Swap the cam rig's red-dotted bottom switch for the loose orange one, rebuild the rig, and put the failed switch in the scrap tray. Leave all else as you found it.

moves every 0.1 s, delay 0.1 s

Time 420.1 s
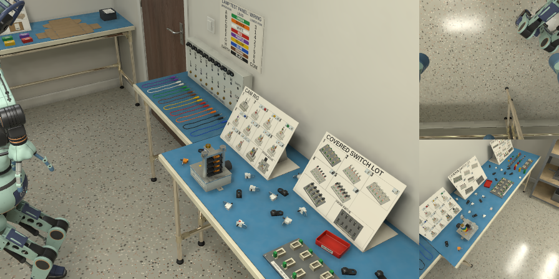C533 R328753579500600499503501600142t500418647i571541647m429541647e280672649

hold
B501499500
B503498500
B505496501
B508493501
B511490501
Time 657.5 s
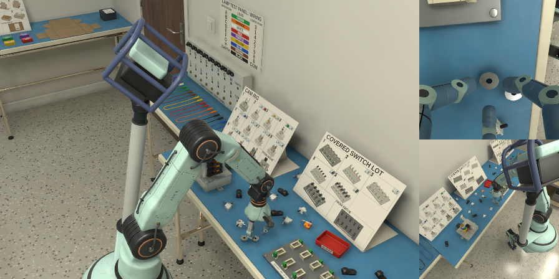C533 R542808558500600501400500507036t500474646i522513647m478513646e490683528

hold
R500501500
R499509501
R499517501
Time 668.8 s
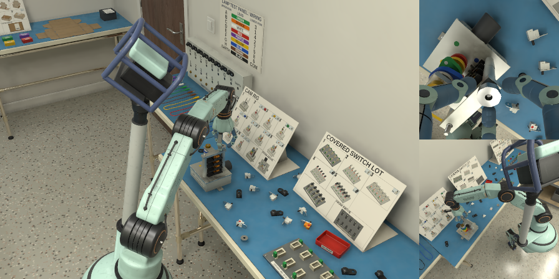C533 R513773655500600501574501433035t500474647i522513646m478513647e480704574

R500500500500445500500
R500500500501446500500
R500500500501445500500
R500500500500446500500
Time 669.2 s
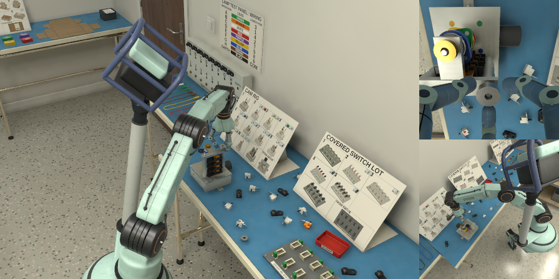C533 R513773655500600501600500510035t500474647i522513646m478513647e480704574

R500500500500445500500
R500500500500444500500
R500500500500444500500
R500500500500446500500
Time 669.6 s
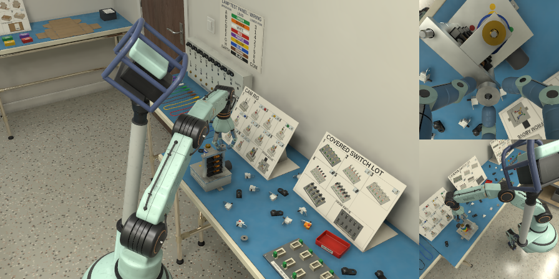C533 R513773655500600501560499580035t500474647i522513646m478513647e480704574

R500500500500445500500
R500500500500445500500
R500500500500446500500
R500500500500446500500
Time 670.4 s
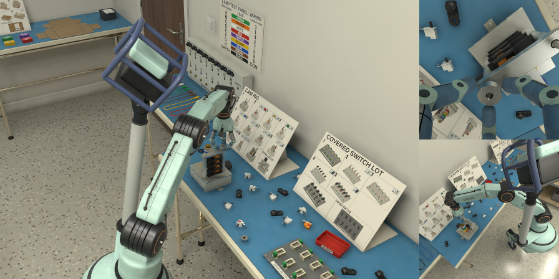C533 R513773655500600501415500553035t500474647i522513646m478513647e480704574

R500500500500445500500
R500500500500446500500
R500500500500445500500
R500500500501449500500
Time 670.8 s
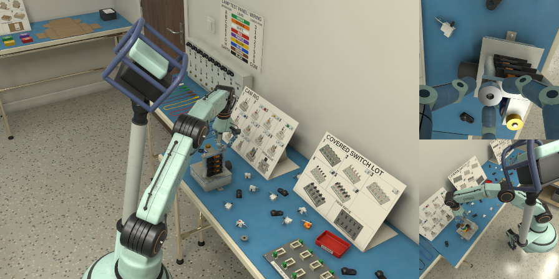C533 R513773655500600500404500472035t500474647i522513646m478513647e480704574

R500500500501469500500
R500500500500489500500
hold
hold
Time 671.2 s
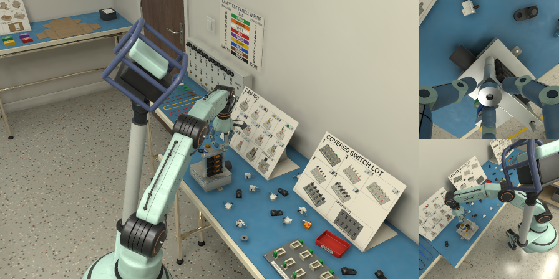C533 R513773655500600501429500430035t500474647i522513646m478513647e480704574

Rt500505500i496497500m504498500
Ri492495500
Rt500505500i497498500m504498500
Rt500505500i499499500m504498500
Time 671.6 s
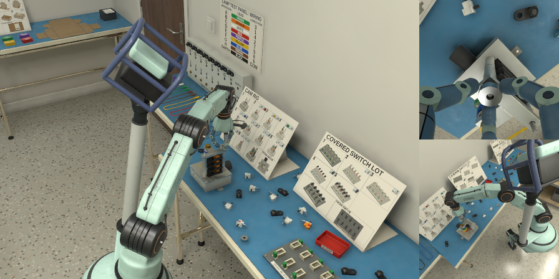C533 R513773655500600500428500430027t500479647i518511647m480511647e480704574

Rt500505500i501500500m504498500
Rt500503499i496497499m503498499
Rt500508496i488493494m511494494
Rt500513492i480488489m518490489
R500500500500504500500t500516492i479488488m520489488
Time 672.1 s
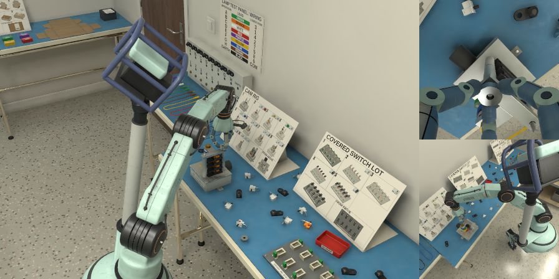C533 R513773655500600500428500430023t500482647i517510646m483510646e480704574

R500500500500523500500
R500500500500544500500t500514493
R500499500500552500500m518488490
R500499500499554500500m517488490
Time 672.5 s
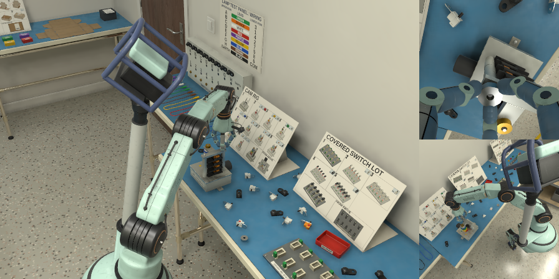C533 R513773655500600501405500468021t500482646i518509646m484510646e480704574

R500500500499556500500
R500500500500555500500
R499499500500555500500
R500499500500556500500i478491489
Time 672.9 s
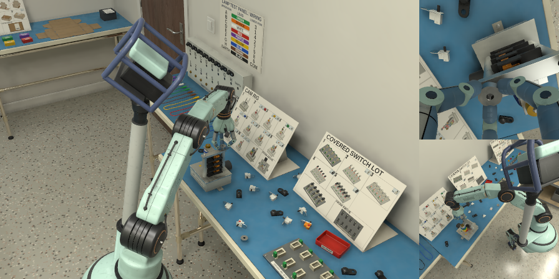C533 R513773655500600501412500548021t500482646i518509646m484510646e480704574

R500500501499555500500
R500500501499555500500
R500500501500554500500
R500500501500554500500
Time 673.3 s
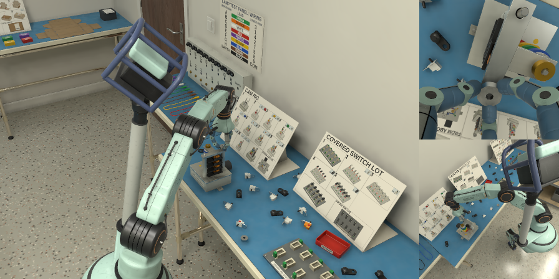C533 R513773655500600500476500597021t500481646i517509646m484509646e480704575

R500500501500556500500
R500500501500555500500
R500500501500556500500
R500500501500555500500
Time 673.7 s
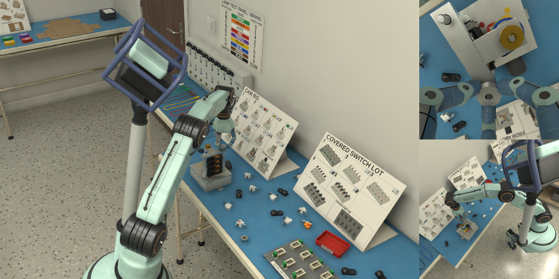C533 R512773655500600500556500583021t500481646i517509646m484509646e480704574

R500500501500555500500
R500499501499555500500
R501499501499555500500
R501500500500556500500
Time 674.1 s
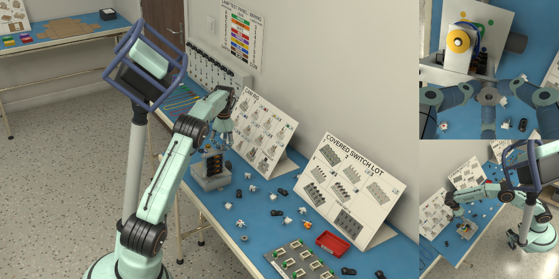C533 R512773655500600500599500514021t500481646i516509646m483509646e480704574

R500500500500555500500t500516492i481492489m518489489
R500500500500555500500
R500500500500555500500
R500500500499554500500
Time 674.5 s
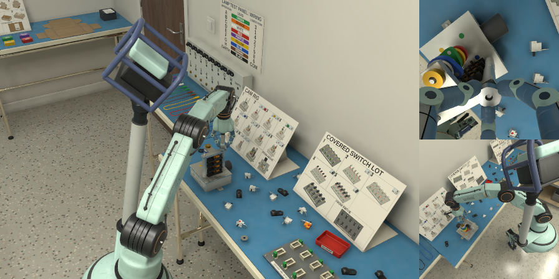C533 R513773655500600501577501436021t500482646i516510646m483509646e480704574

R500500500499554500500
R500500500499551500500
R500499500500531500500
R500500500500511500500
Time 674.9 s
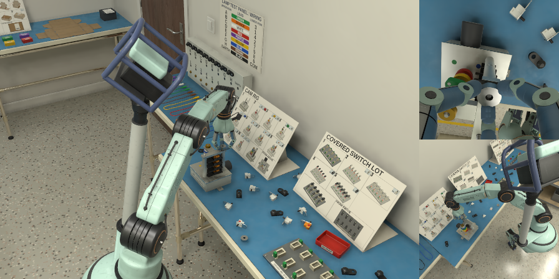C533 R513773655499600500513500401021t500482646i516510646m483509646e480704574

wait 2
Rt500511495i486492492m515492492
Rt500504499i495497498m505497498
Rt500499500i501501500m499500500
Rt500497500i502502500m497501500
R500500500t500496500i503502500m496502500
